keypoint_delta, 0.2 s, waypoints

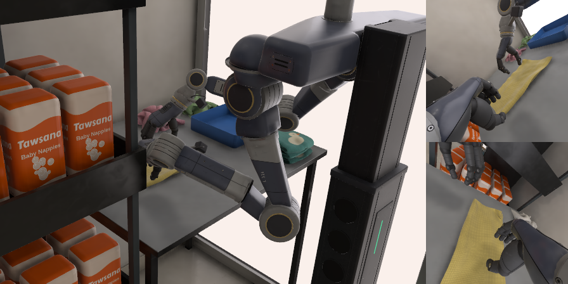R -126 686 1371, -4 100 -1, -90 -4 -44, 52, tips 15 14 124, 21 80 125, 4 81 125, -12 81 122, -28 83 110. L -134 658 1162, -15 93 34, 36 37 -85, 31, tips 15 -24 124, 21 -70 125, 4 -70 125, -13 -70 122, -28 -72 110. Base. Camera 1560, 2 44 90, 100 -6 0

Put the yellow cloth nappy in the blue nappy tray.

R487511488501499511504500487t500498500i500503500m500502500r500502500l500502500 L499500501499499503502503496t500500500l500500500 B500500500
